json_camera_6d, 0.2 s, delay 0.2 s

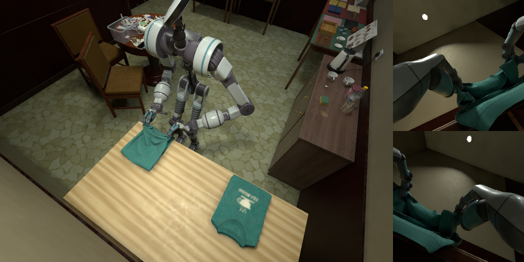R -381 -51 1394, -25 88 -40, 0 -42 -91, 0, tips 21 55 150, 33 71 153, 6 71 153. L -205 35 1344, -70 66 -28, 9 46 89, 0, tips 8 -63 147, 30 -54 149, 7 -76 157. Base. Camera 2012, 5 -56 -83
{"right": {"position": [-0.381, -0.051, 1.394], "rotation": [0.969, 0.223, -0.102, 0.000, -0.416, -0.909], "gripper": 0.000, "thumb": [0.021, 0.055, 0.150], "index": [0.033, 0.071, 0.153], "middle": [0.006, 0.071, 0.153]}, "left": {"position": [-0.205, 0.035, 1.344], "rotation": [-0.713, -0.592, 0.375, 0.085, 0.458, 0.885], "gripper": 0.000, "thumb": [0.008, -0.063, 0.147], "index": [0.030, -0.054, 0.149], "middle": [0.007, -0.076, 0.157]}, "base": [0.000, 0.000, 0.000]}

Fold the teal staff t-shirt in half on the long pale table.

{"right": {"position": [-0.376, -0.054, 1.406], "rotation": [0.969, 0.224, -0.102, 0.000, -0.416, -0.909], "gripper": 0.000, "thumb": [0.027, 0.082, 0.136], "index": [0.029, 0.049, 0.144], "middle": [0.007, 0.061, 0.149]}, "left": {"position": [-0.198, 0.034, 1.354], "rotation": [-0.714, -0.592, 0.375, 0.085, 0.458, 0.885], "gripper": 0.000, "thumb": [0.026, -0.086, 0.136], "index": [0.029, -0.044, 0.143], "middle": [0.007, -0.057, 0.148]}, "base": [0.000, 0.000, 0.000]}
